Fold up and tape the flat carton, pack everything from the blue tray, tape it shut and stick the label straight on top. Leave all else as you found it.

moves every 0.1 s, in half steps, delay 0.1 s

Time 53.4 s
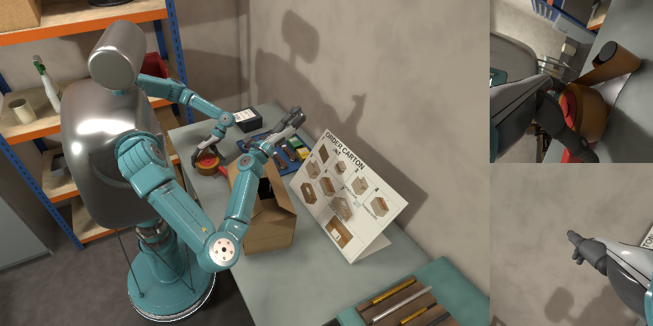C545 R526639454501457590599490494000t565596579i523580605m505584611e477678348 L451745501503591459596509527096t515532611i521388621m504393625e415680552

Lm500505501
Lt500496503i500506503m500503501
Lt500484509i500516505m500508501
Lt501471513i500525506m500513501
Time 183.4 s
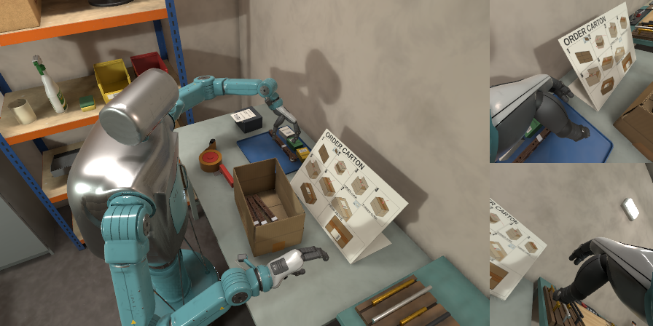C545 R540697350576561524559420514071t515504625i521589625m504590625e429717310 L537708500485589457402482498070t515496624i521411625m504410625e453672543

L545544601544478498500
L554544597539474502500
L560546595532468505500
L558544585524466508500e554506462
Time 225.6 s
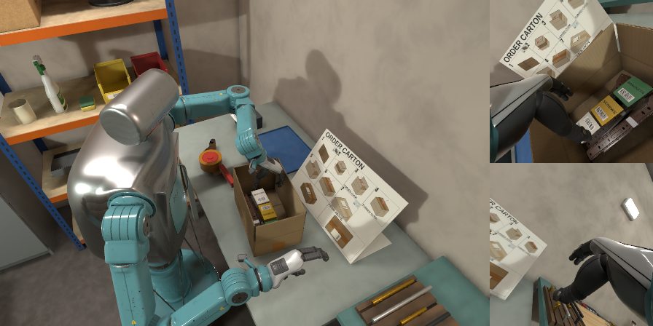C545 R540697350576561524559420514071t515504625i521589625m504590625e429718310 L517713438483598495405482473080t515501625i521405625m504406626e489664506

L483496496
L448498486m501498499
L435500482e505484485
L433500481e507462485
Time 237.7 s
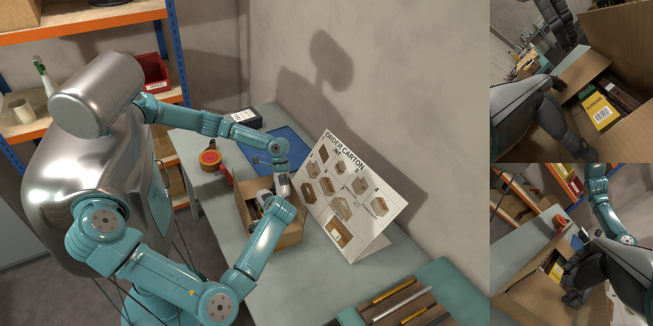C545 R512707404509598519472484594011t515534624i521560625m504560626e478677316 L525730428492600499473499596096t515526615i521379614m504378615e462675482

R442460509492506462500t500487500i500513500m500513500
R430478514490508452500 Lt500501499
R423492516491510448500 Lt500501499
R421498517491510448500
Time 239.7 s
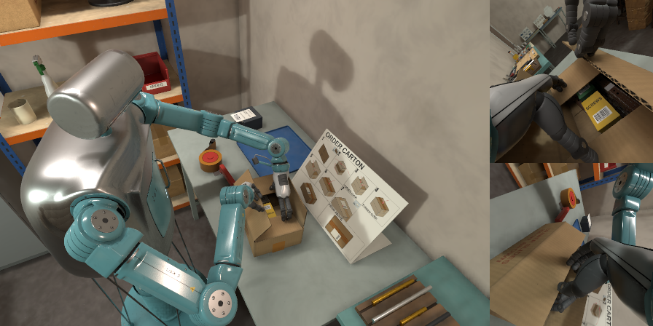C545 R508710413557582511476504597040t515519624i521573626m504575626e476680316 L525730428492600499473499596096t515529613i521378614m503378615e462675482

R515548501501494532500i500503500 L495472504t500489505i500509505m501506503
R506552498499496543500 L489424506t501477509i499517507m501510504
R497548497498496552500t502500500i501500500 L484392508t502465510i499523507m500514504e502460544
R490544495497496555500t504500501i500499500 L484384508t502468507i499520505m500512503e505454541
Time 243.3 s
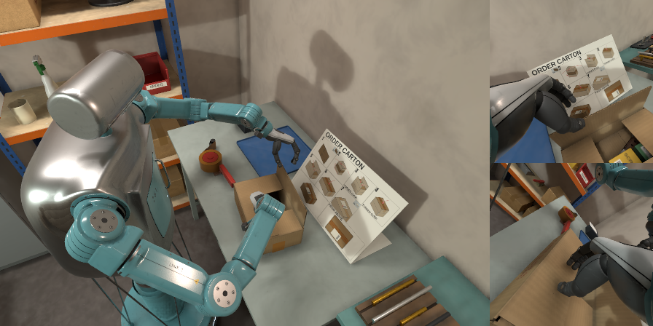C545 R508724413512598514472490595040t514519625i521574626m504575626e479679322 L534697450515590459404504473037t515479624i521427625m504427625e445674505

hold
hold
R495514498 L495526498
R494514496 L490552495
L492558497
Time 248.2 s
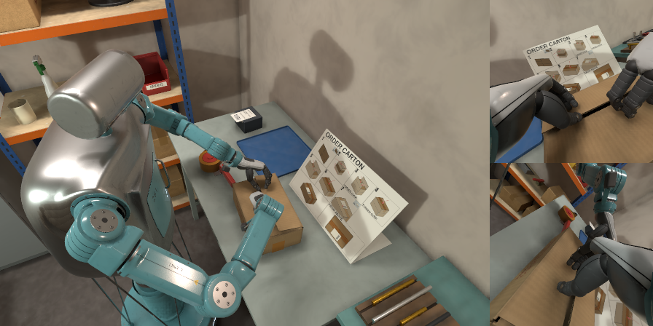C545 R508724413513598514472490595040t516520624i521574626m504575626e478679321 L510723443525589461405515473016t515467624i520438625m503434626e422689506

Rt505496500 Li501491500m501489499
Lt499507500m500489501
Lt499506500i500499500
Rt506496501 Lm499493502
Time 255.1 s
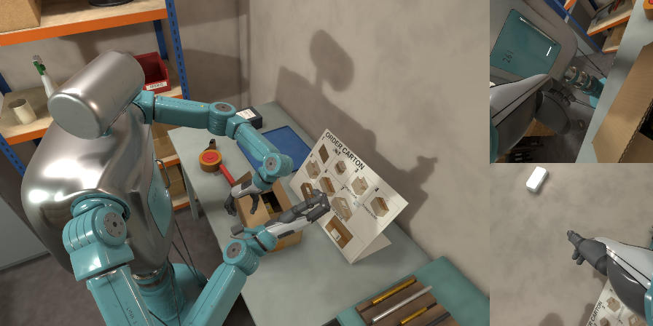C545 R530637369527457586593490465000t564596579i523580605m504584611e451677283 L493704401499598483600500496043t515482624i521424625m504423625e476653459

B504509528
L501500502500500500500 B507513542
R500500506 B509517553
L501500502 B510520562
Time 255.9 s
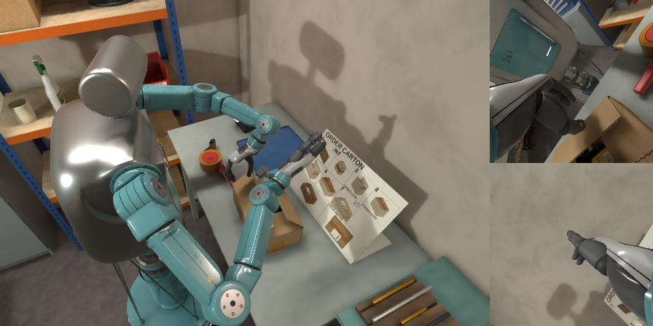C545 R535638426500457590599489495000t564596579i523580605m504584611e484677316 L490704445505598483596500527043t515482624i521424625m504423625e458653493

B509519562
B508516552
B507512541
B505508528
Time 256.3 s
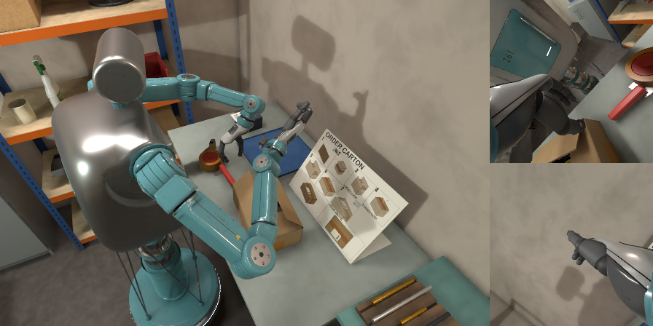C545 R530637459484457589599489513000t564596579i523580605m504584611e500677343 L482704470508598484590500544043t515482624i521424625m504423625e441653512

B502504513
hold
hold
hold
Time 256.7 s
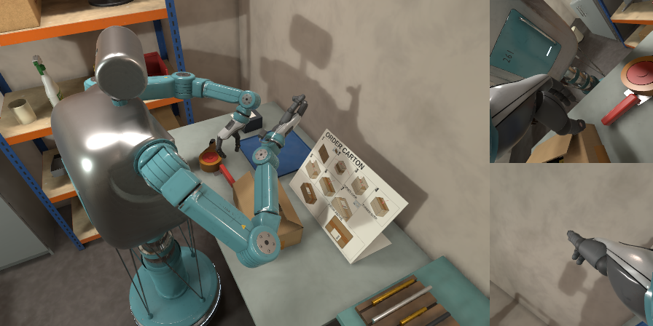C545 R528637465481457588598489516000t564596579i523580605m504584611e503677351 L480704474508598485588500547043t515482624i521424625m504423625e435653516

hold
hold
hold
L498532501
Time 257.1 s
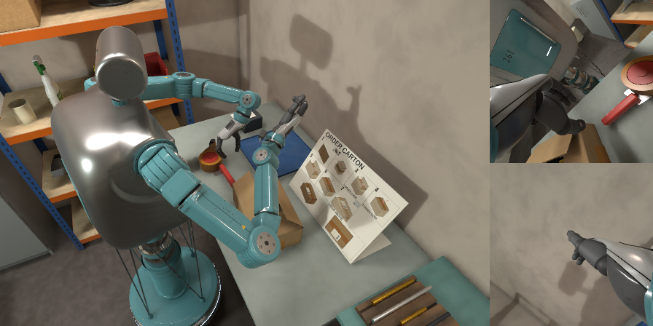C545 R528638465481457588598489516000t564596579i523580605m504584611e503677351 L480704475508598485588500547043t515482624i521424625m504423625e436653516

L498564501
L496580500500498500500
L496578500
L496576501
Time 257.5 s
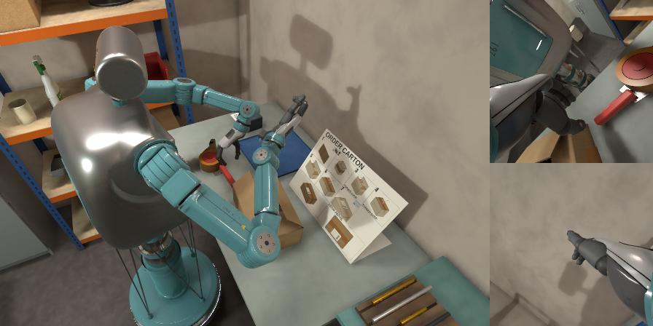C545 R528638465481457588598490516000t564596579i523580605m504584611e503677351 L479717475508598485588500548043t515482624i521424625m504423625e435659514

L496572501
L498546501
hold
hold
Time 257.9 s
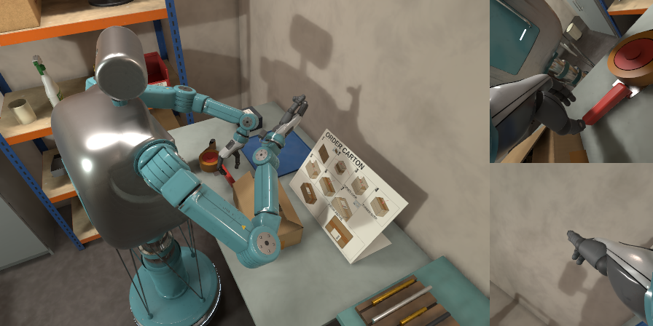C545 R528638465481457588598490516000t564596579i523580605m504584611e503677351 L479729475508598485588500548043t515482624i521424625m504423625e434665511

L500500500
hold
L501516497e504500494
L504542494
L505556492
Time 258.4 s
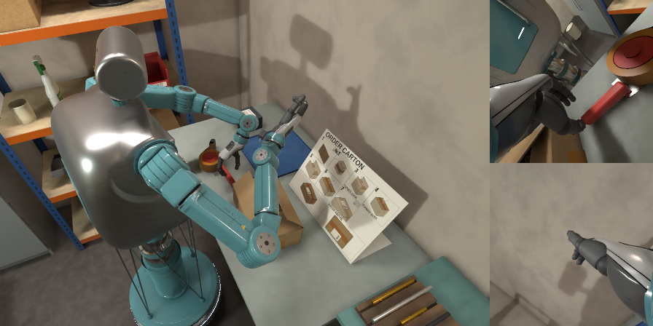C545 R528638465481457588598490516000t564596579i523580605m504584611e503677351 L479731474508599485588500548043t515482624i521424625m504423625e434665511

L503554492
L502546495
L503542497
L501532497
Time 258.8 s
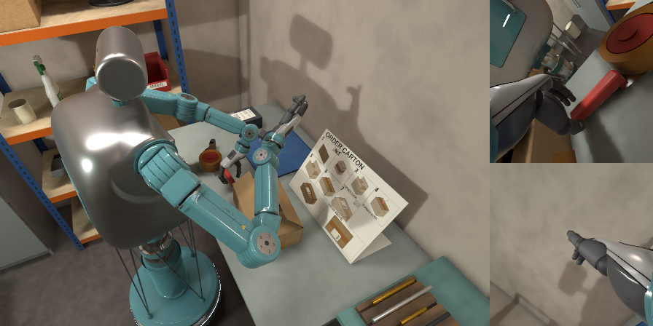C545 R528638465481457588598489516000t564596579i523580605m504584611e503677351 L480742473508598485588500548043t515482624i521424625m504423625e436670504

hold
hold
L500500500
Lt500496500i500505500m500505500
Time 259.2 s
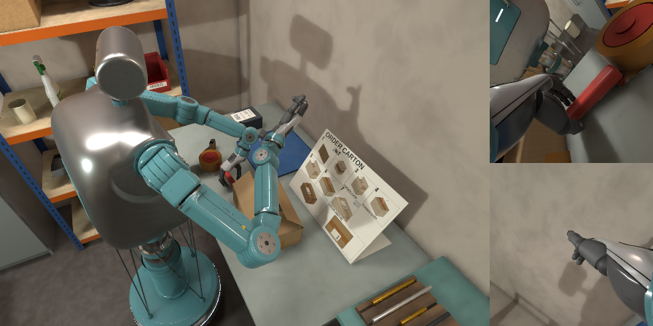C545 R528637465481457588598489516000t564596579i523580605m504584611e503677351 L480745473508598485588500548043t515482624i521424625m504423625e436671500

hold
Lt500496500i500505500
Lt500496500i500505500m500504500
Li500505500m500504500
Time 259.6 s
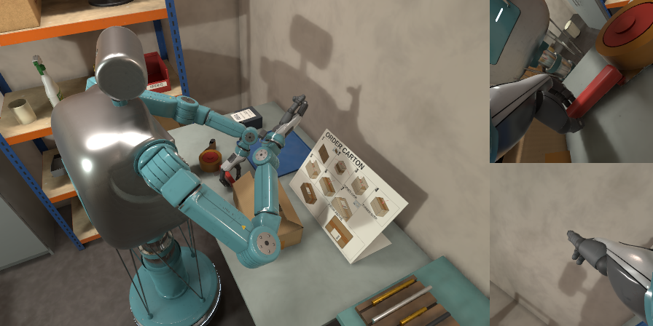C545 R528638465481457588598489516000t564596579i523580605m504584611e503677351 L480745473508599485588500548034t515478624i521430625m504428625e436671500

Lt500497500i500505500m500504500
Lt500497500i500505500m500504500
Lt500497500i500505500m500504500
Lt500496500i500501500m500504500
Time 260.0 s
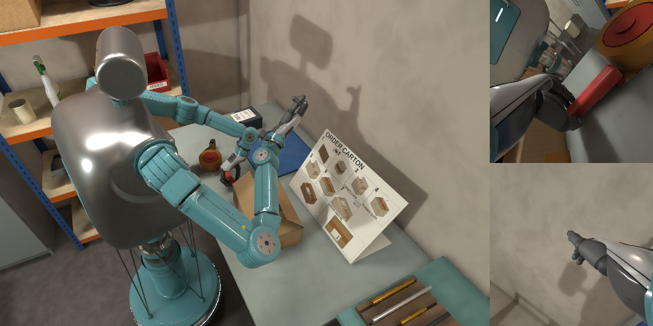C545 R528638465481457588598489516000t564596579i523580605m504584611e503677351 L480745473508599485588500548025t515475624i521435626m504433625e436671500

Lt500496500i500499500m500504500
Lt500496500m500504500
Lt500501500m500502500
Lt501487496i499510497m500504498
Lt503473490i499519493m501509496
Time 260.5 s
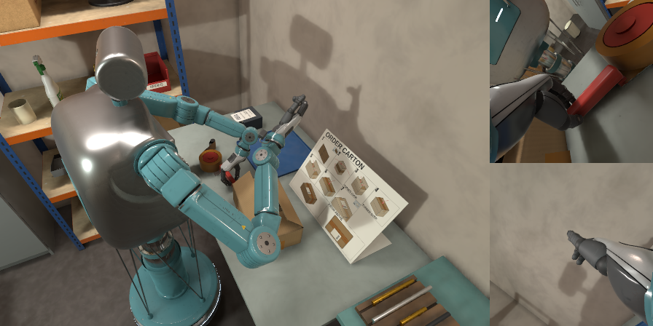C545 R528638465481457588598489516000t564596579i523580605m504584611e503677351 L480745473508599485588500548021t515472624i521435626m504437626e436671500

Lt505463483i499525490m501512494
Li499523490
Lt504464483i498524489m500513494
hold
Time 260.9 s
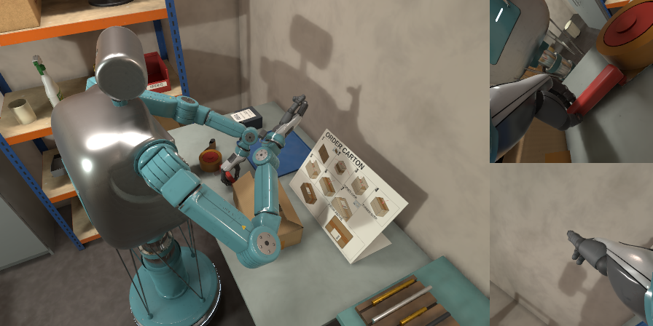C545 R528638465481457588598490516000t564596579i523580605m504584611e503677351 L480745473508599485588500548016t516469624i523439625m505438625e436671500

hold
hold
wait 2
L501498497500498500500
hold
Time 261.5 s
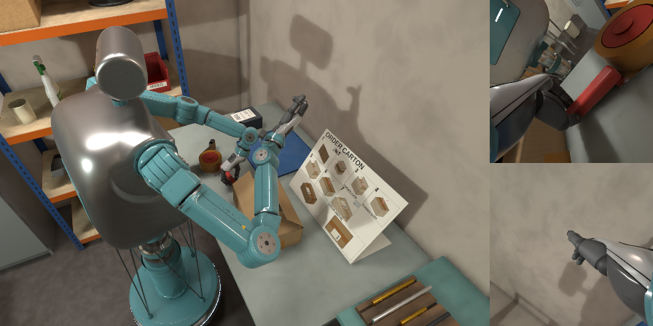C545 R528638465481457588598489516000t564596579i523580605m504584611e503677351 L480745473508599485588500547015t513469624i516439624m504438625e436671500

hold
hold
L500492500
L501484502
L499472503497500499500
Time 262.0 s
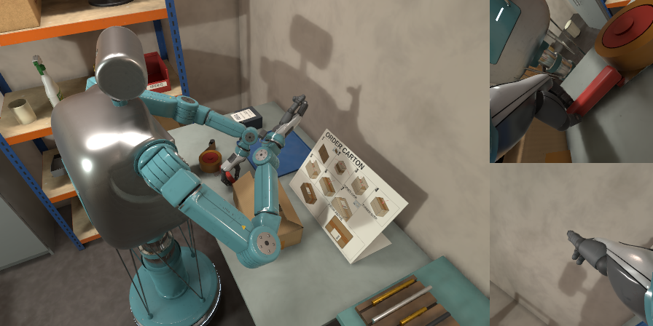C545 R528638465481457588598490516000t564596579i523580605m504584611e503677351 L480744473508599485588500548015t513469624i516439624m504438625e436671501

L498462505
L497448508496500500500
L495438510e490470542
L494428513496498500500
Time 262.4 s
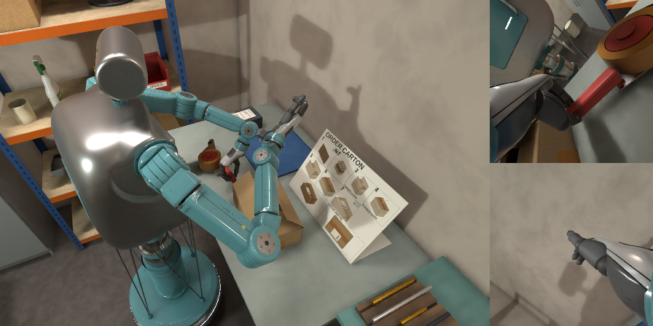C545 R528638465481457588598489516000t564596579i523580605m504584611e503677351 L480737474510598484588499548015t513469623i516438624m504438625e434669507

L494422517496498500500
L493418522496500500500
L495416526496500500500t505465484i504525489
L501418530494494500500
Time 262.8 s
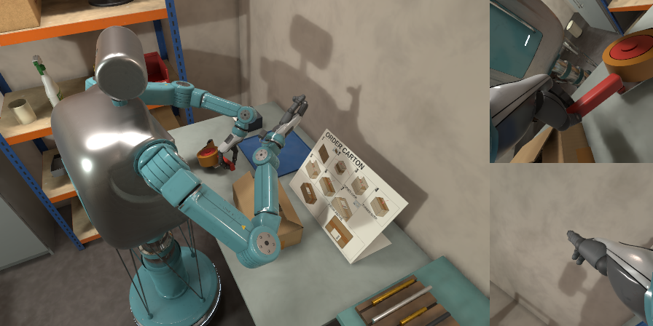C545 R528638465481457588598489516000t564596579i523580605m504584611e503677351 L478721477512598481588499548015t514469623i516438625m504438624e432662517

L507420536496490500500e492458531
L510424539496488500500
L507428540496488500500
L502434540496488500500
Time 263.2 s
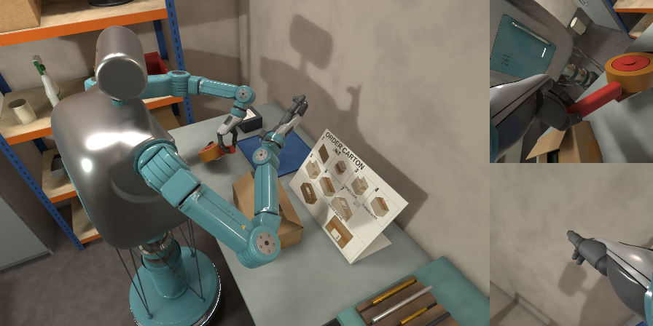C545 R528638465481457588598489516000t564596579i523580605m504584611e503677351 L480704484514597478584499554015t515469624i516438625m504439624e429654524

L500438540496490500500t503465483i503526488m500511495
L498444539497490499500
L494450541495488498500i501525489m501511496
L488456541488488492500i497522491m501511496
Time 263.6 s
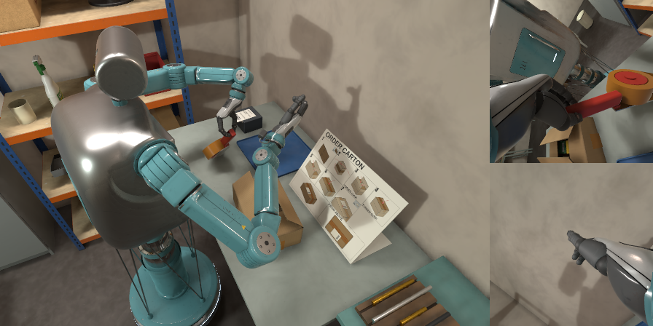C545 R528638465481457588598490516000t564596579i523580605m504584611e503677351 L480691493518596477580500560015t515469624i523439625m503439624e426649530

L481462541482488486500t504464483i495519492m501513495e449494545
L478464538477488479500
L476462537474490476500t508465484i497520491m501515494
L472466534474490476500
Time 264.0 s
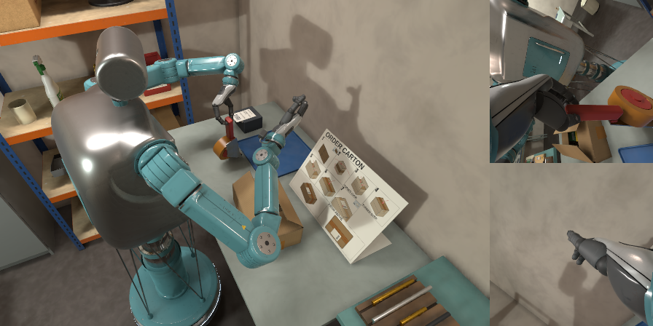C545 R528638465481458588598489516000t564596579i523580605m504584611e503677351 L477683501530590467574500567015t511469623i523439625m503437625e415648538

L473472530476490477500
L473478525479490478500
L474484521480492480500t508465484
L478488515484494485500
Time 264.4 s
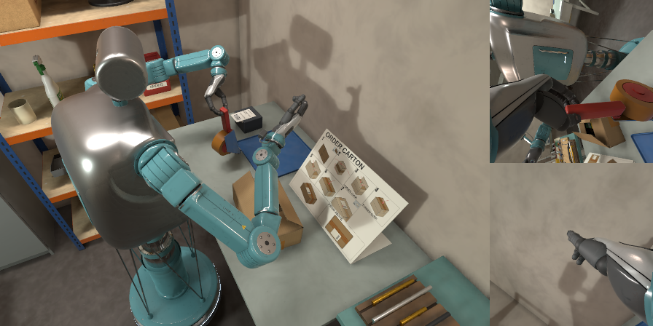C545 R528638465481457588598489516000t564596579i523580605m504584611e503677351 L472676507548576456569500573015t512469623i524440625m504437625e401652545

L485492510489496489500
L491496505495498493500t508464483i495521490
L496498501
hold
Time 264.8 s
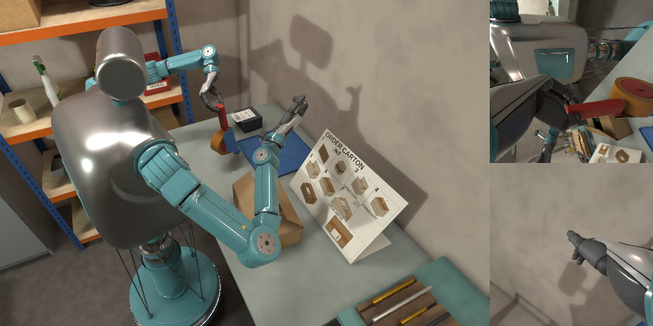C545 R528638465481457588598489516000t564596579i523580605m504584611e503677351 L469675509556567451566500575016t513469623i522439625m504437625e393655547

Lt508464483i503525489m501513494
hold
hold
R500498500 L500496500t502464483i503526488m501510495
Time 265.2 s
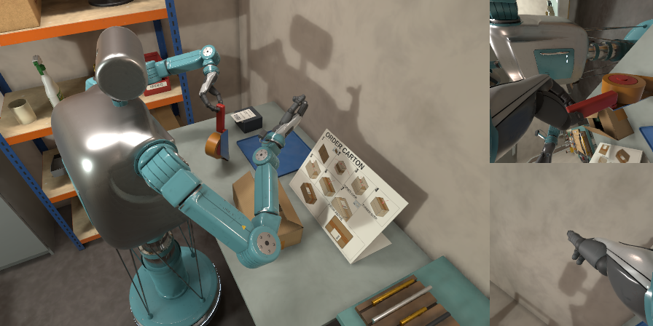C545 R528638465481457588598489516000t564596579i523580605m504584611e503677351 L469675509556567451566500575015t518469624i517438625m503440625e393655547

R499488498e496492501 L499486498e511526483
R497472499e494478500 L499470498e523544464
R497462499e492468501 L500462500t501464483i499524489e529538453
R500466500e492468501 L500466500e530522454
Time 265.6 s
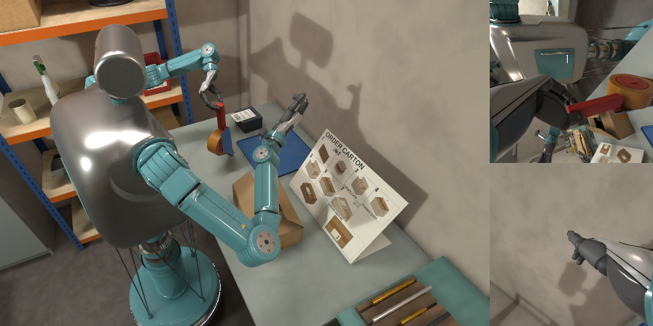C545 R528635465481457588598490516000t564596579i523580605m504584611e503675351 L469672509556567451566500575015t517469624i522439625m504438625e395660544

R502482499e494480502 L500480500i497522490m500513494e527522460
Li494519492e519522471
R501502502 Lt504464483m500515493
hold
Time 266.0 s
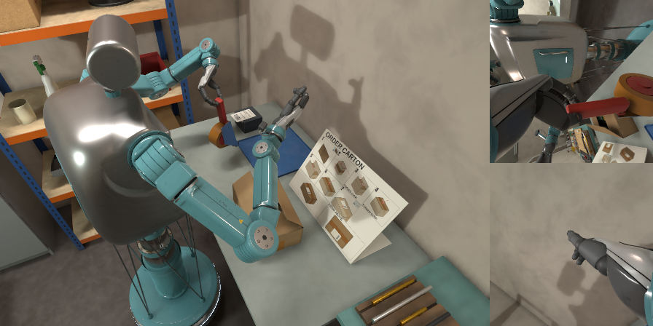C545 R528630465481458588598490516000t564596579i523580605m504584611e501671351 L469667509556567451566500575016t515469624i525440625m504437625e401665535

Li497523490
hold
L502496499500498500500
L507488495500494500500i501525488m502513494e496492506
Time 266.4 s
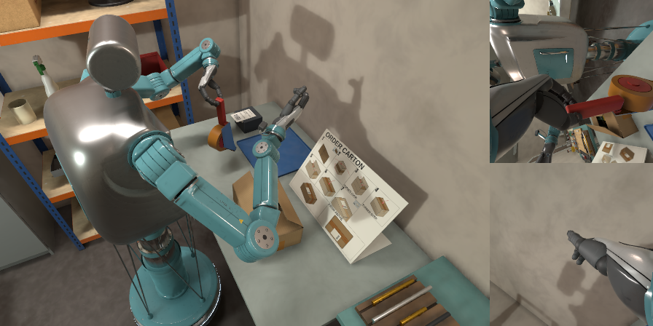C545 R528630465481457588598490516000t564596579i523580605m504584611e502671351 L469667509556567451566500575015t515469624i518438625m503438625e401665535

L514476491498490501500e494482513
L520466486497484499500e494474517
L525460482497480499500t502464483i497522490e497474516
L529456476500478500500i496520491e504478509
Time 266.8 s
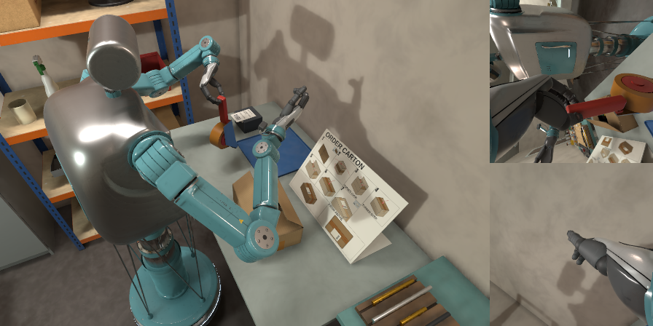C545 R528630465481457588598490516000t564596579i523580605m504584611e502671351 L472663507559567455560500580015t516469624i524440625m504438625e400662537

L533452475498476501500e511482502
L539446472497472499500
L540444470497470499500
L542444469497468499500
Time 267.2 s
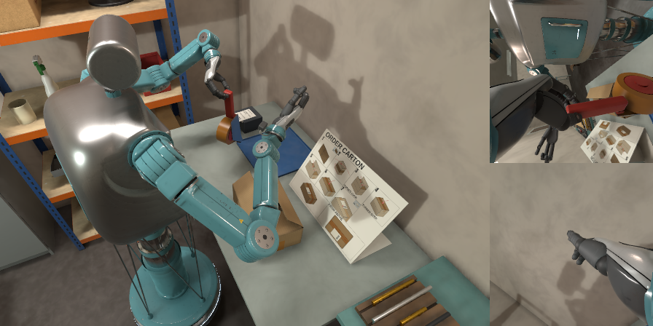C545 R528630465481457588598489516000t564596579i523580605m504584611e502671351 L479654502566567466545501589016t515469624i525440625m504437625e403657538

L546446468497468499500
L547448465499466498500
L546450463499466498500t505464483i495521491m500515493
L547454465497466499500
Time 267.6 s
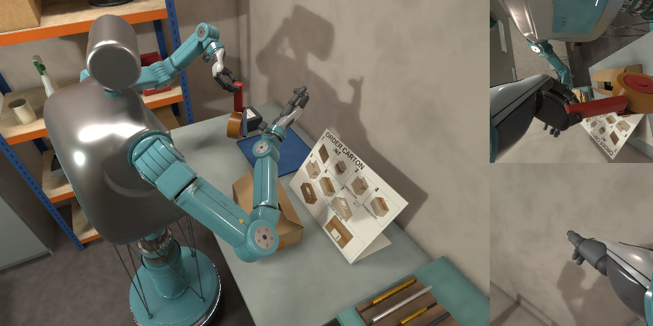C545 R528630465481457588598490516000t564596579i523580605m504584611e502671351 L489643496572566481523502597016t515469624i525440625m504437625e409653537

L547458465497466499500
L547462465497466499500
L547466467497466499500
L546470468499468498500
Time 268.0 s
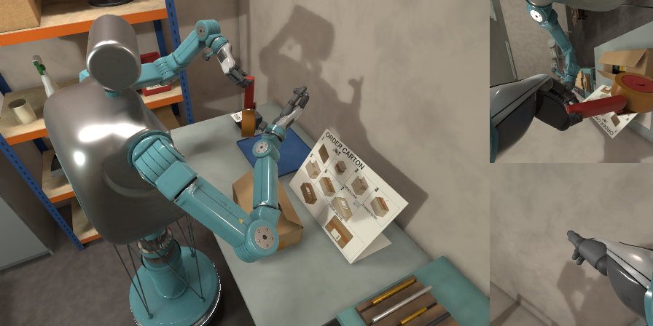C545 R528630465481457588598490516000t564596579i523580605m504584611e502671351 L499634489575566499498503600016t515469624i525439625m503437625e416646534

L544476468499470498500
L541480472499472498500
L537482473497472499500t505464483i495522490
L532482477497476499500
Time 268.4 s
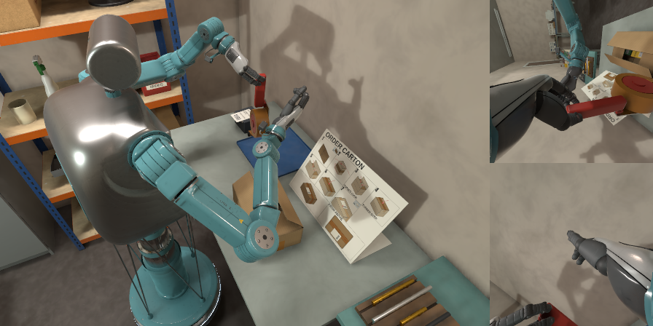C545 R528630465481457588598490516000t565596579i523580605m504584611e502671351 L509629484574566515476504597016t515469624i525439625m503437625e423641530

L528486479500478500500
L525488482500482500500
L520490484499486498500i501524489m502512495
L510494492
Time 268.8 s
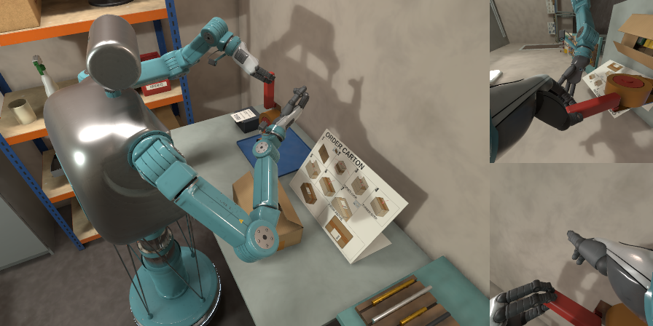C545 R528630465481457588598490516000t564596579i523580605m504584611e502671351 L515627479570566526461505592015t517469624i518438625m503439624e429636525

hold
Li492521491m501513494
Li490518491m500516492
L500498500
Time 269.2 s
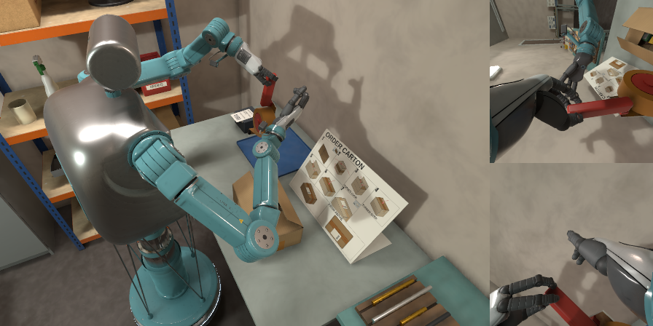C545 R528630465481457588598490516000t564596579i523580605m504584611e502671351 L517626479570566529458505591016t516470624i530443624m505436626e430635523

hold
Li497522490m501515493
L498498501
hold
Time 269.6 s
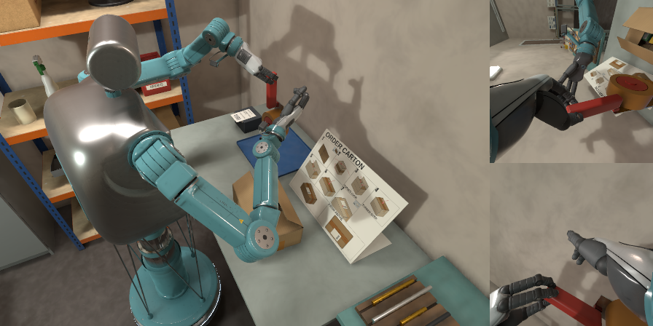C545 R528630465481457588598490516000t564596579i523580605m504584611e502671351 L517626479570566528458505591015t517470624i523439625m504439624e430635523

hold
L500498500
hold
hold
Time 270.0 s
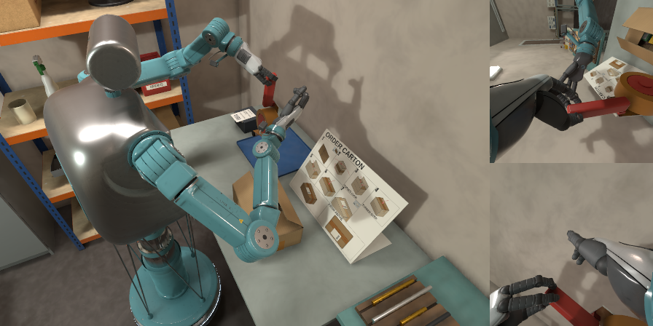C545 R528630465481457588598490516000t564596579i523580605m504584611e502671351 L517626479570566528458505591015t516470624i529442624m505437625e430635523

R480508527504512505500 Lt506463482i491521490
R462518553509522512500
R455522566508526514500
R458520565507522512500 L498498501i502522490
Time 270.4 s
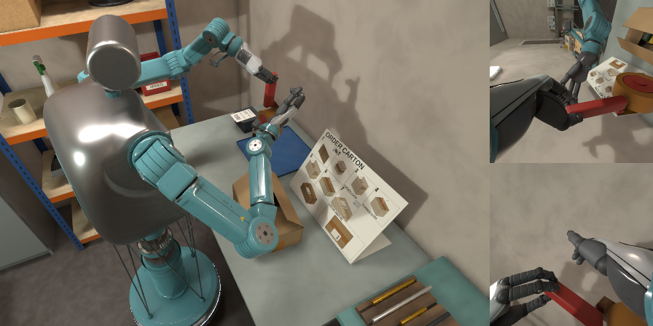C545 R525632470489454588599493508000t565596579i523580605m504584611e501675359 L517626479570566529458505591015t516469624i518439625m505438625e430635523

R467516560505514507500 Lm500511494
R476512556i500492496m500492496 Lt500464482i501524489m500509495
R482510554i500494495m500493495
R482508549t499500500i500494496m500493495 Lt500464483i493524489m501515493
